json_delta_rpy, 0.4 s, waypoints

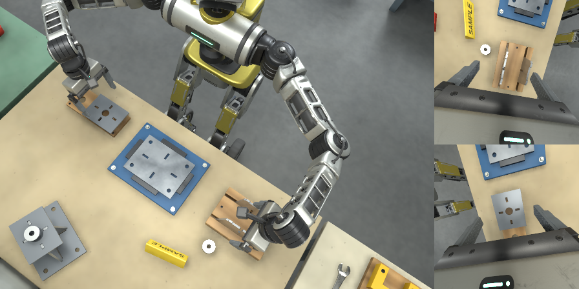R 391 -193 1001, 1 30 -95, 100 -3 0, 110. L 487 387 1057, -1 -35 -94, -100 3 0, 110. Base. Camera 692 328 1981, -36 -13 -93, -53 84 9

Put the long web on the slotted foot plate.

{"right": {"position": {"x": 0.1, "y": 0.2, "z": -0.1}, "rotation": {"roll": -0.2, "pitch": -0.2, "yaw": 0.1}}, "left": {"position": {"x": 0.4, "y": -0.9, "z": -13.9}, "grip": 0.69}, "base": {"forward": 0.2, "left": 0.0, "turn_left": 0.0}}
